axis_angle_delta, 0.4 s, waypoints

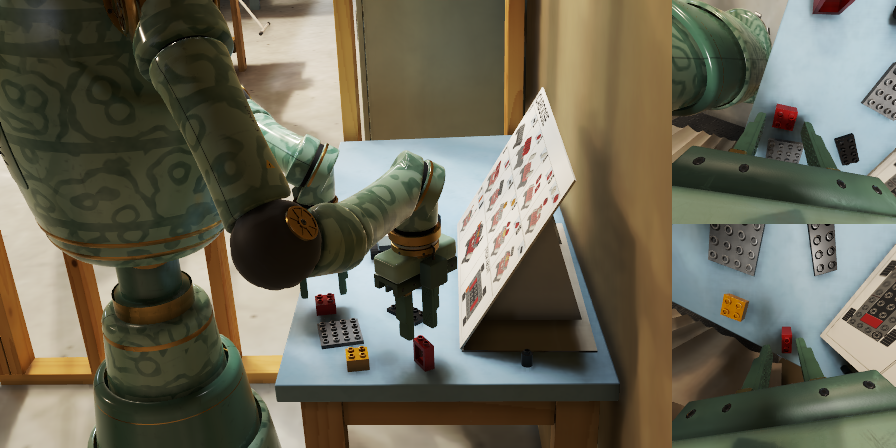R 312 -306 807, 0 0 -100, 96 28 0, 34. L 251 -99 782, 0 0 -100, 95 -32 0, 50. Base. Camera -141 -1210 1440, 32 85 -42, 92 -39 -8

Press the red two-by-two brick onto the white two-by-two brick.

right position: 0.0 0.0 0.0
left position: 0.1 -0.1 -2.0
base: 0.0 0.0 0.0
